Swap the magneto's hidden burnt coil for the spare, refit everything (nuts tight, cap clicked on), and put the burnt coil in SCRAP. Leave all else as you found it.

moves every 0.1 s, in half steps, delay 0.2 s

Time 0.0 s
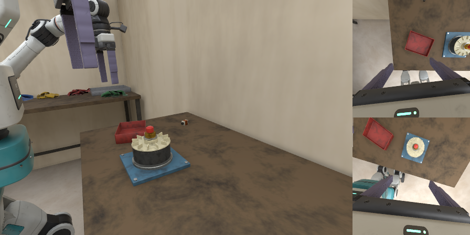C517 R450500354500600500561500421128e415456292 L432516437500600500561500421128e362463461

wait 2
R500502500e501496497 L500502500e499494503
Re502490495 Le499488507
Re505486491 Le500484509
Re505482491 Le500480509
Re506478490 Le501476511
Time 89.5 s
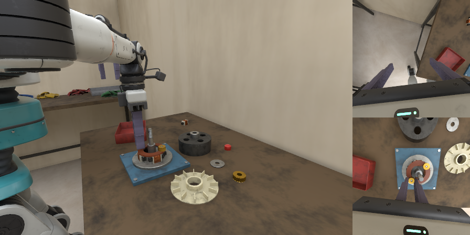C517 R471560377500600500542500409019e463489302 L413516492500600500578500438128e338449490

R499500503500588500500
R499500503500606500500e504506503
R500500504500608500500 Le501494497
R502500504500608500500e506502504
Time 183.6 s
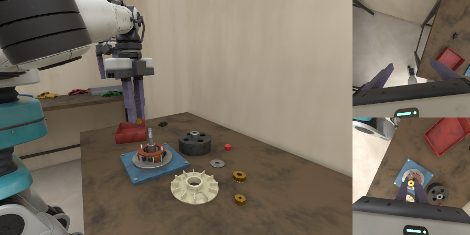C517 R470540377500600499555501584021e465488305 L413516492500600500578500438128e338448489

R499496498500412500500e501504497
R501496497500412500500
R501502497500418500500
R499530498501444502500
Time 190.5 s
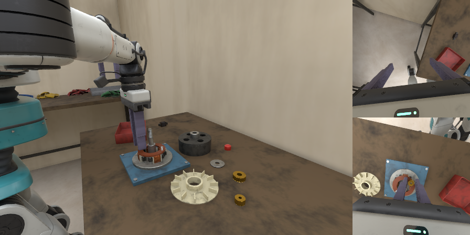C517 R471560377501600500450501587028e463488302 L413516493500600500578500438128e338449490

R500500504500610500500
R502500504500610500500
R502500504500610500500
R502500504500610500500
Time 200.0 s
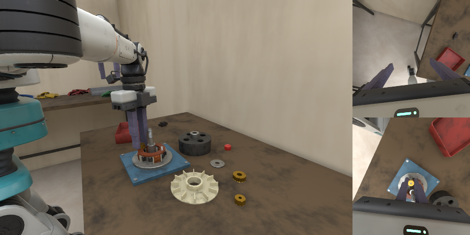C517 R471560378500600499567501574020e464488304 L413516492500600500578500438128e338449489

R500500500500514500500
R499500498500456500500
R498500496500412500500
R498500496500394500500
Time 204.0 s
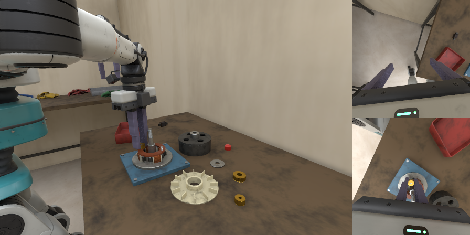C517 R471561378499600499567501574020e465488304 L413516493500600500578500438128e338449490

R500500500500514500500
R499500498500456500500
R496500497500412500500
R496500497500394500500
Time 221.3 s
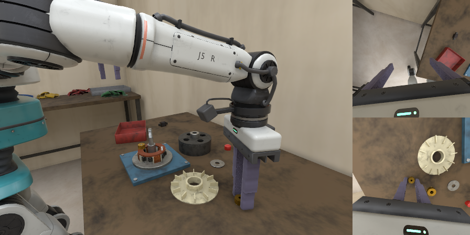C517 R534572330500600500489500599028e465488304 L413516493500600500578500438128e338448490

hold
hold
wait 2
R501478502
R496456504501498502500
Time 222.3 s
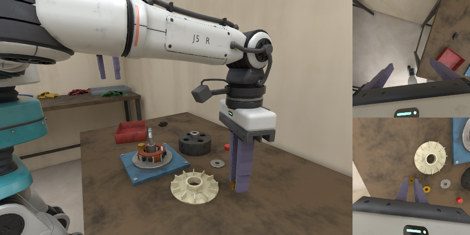C517 R531562333500600500487500599019e463487303 L413516492500600500578500438128e338448490

R432462565501480502500
R431462568501478502500
R429462569501476502500
R430462566501476502500
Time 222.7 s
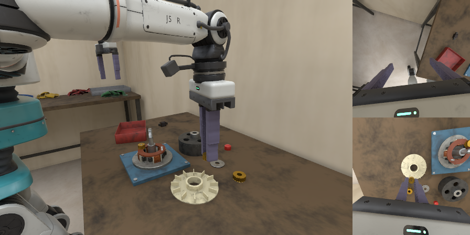C517 R517552347501600500474501596019e459484298 L413516492500600500578500438128e338448490

R430462566502478504500
R431462568502480504500
R432464569501482502500
R435474563501484502500
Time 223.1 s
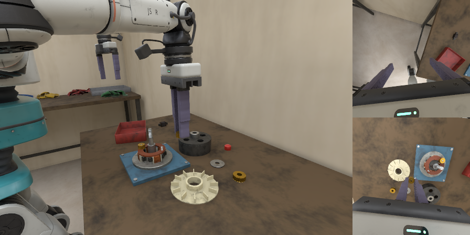C517 R501544361501600500457500590019e459484298 L413516492500600500578500438128e338448490

R454516543501490502500
R478560522501496502500
R493572508
R500562500500500500500
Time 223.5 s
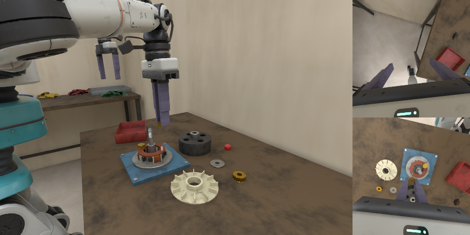C517 R489543373500600500448500586019e463485303 L413516493500600500578500438128e338448490

R501544497
R500528500
R500514500
hold
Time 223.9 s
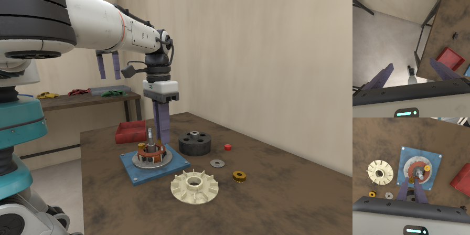C517 R489556373500600500448500586019e463485303 L413516492500600500578500438128e338448490

hold
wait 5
R500502500
R500506500
R500510500
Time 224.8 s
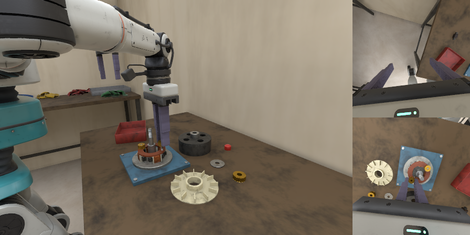C517 R489557373500600500448500586019e463485303 L413516493500600500578500438128e338448490

R500510500
R500510500
R500510500
R500508500
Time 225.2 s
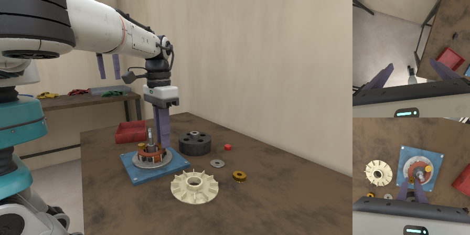C517 R489558373500600500448500586019e463485303 L413516492500600500578500438128e338448490

hold
hold
R502502499500546500500e501508497
R503502496500592500500
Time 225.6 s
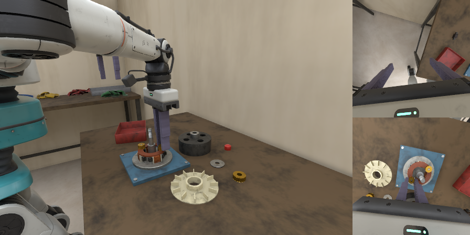C517 R489560373500600500448500586019e463485303 L413516492500600500578500438128e338448490

R503502496500608500500
R502502495500610500500
R500502496500610500500
R500502496500610500500
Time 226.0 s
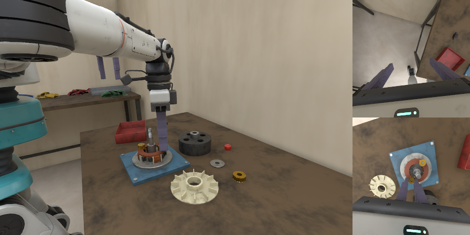C517 R489560372500600500500500600019e463486302 L413516492500600500578500438128e338448490

R498502496500610500500
R498502496500604500510
R499502498500564500509
R500502500500514500500
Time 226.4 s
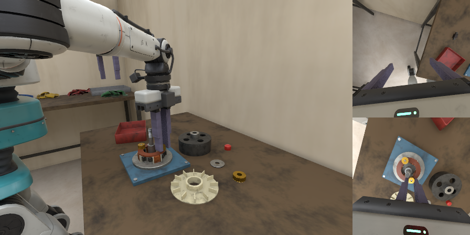C517 R489560371500600500574500567019e462485302 L413516492500600500578500438128e338448490

R503502501500456500500
R504502503500412500500
R502500504500394500500e504510500
R500498504500390500500
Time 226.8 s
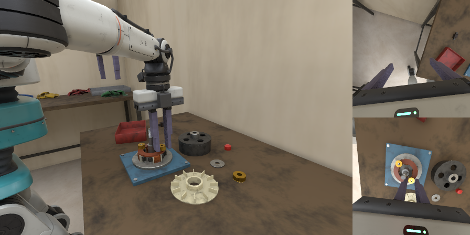C517 R489560371500600500583500556028e462485302 L413516492500600500578500438128e338448490

R501498506502390499500
R500502504500392500500
R500500504500392500500
R499500503500398500472
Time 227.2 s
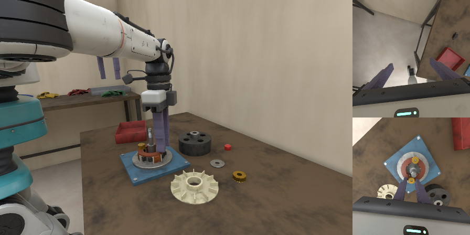C517 R489560372500600500516500599028e463486302 L413516492500600500578500438128e338448490

R498500501500436500500
R500500500500484500500
R500500500500542500500
R501500497500588500500
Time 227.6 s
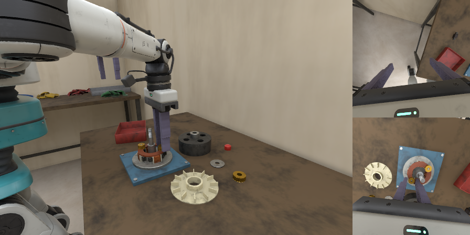C517 R489560373500600500450500587028e463486303 L413516492500600500578500438128e338448490

R501500497502606499500
R501500497500610500500
R500500496500610500500
R498500496500610500500
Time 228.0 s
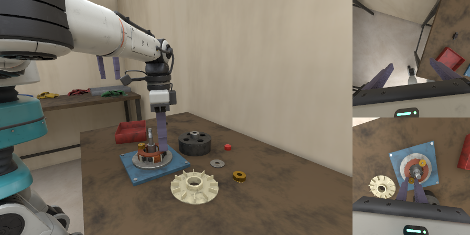C517 R489560372500600500501500600020e463485302 L413516492500600500578500438128e338448490

R498500496500610500500e499506498
R499500498500602500510
R499500498500562500509
R500500500500514500500
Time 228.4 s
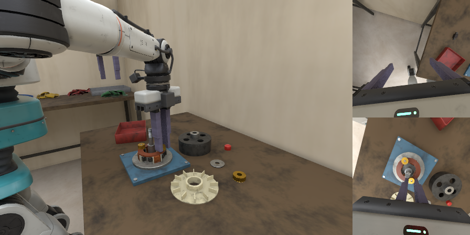C517 R489560372500600500575500567020e462485301 L413516493500600500578500438128e338448490

R503500501500458500500
R504500503500412500500
R502500504500394500500
R502500504500392500500
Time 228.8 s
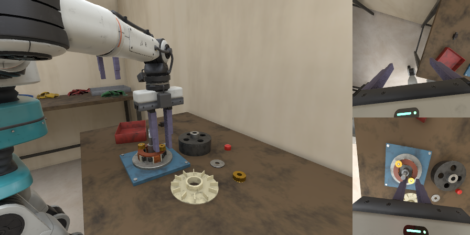C517 R489560372500600500583500556029e462486301 L413516493500600500578500438128e338448490

R502500504500390500500
R500500504500390500500
R499500503500392500500
R499500503500398500472
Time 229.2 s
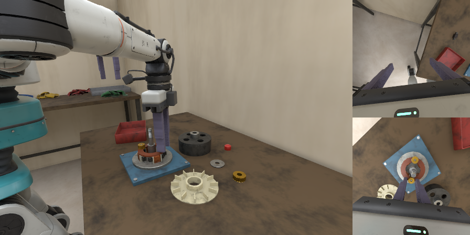C517 R489560372500600500516500599029e463486302 L413516492500600500578500438128e338448490

R499500503502436499500
R500500500502484499500
R501500497500542500500
R501500497500588500500
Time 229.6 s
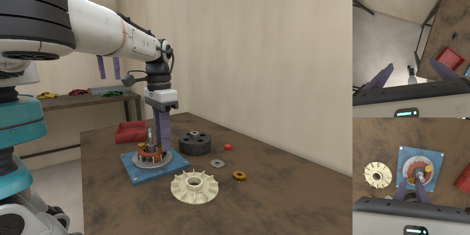C517 R489560373500600500450500587023e463486303 L413516493500600500578500438128e338448490

R500500496500608500500e499504498
R498500496500610500500
R498500496500610500500
R496500497500610500500
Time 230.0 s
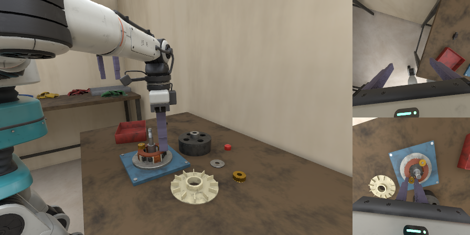C517 R489560372500600500501500600020e463486302 L413516492500600500578500438128e338448490

R496500497500610500500
R497500499501602502510
R498500501501562502509
R501500502500514500500
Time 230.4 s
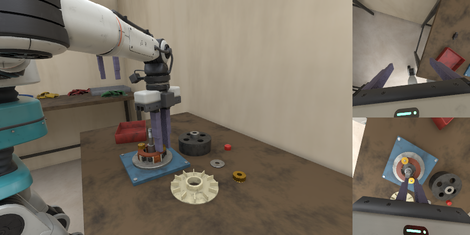C517 R489560371501600500575500567020e462485302 L413516492500600500578500438128e338448490

R501500502500456500500
R502500504500412500500
R504500503500394500500e503506501
R504500503500390500500
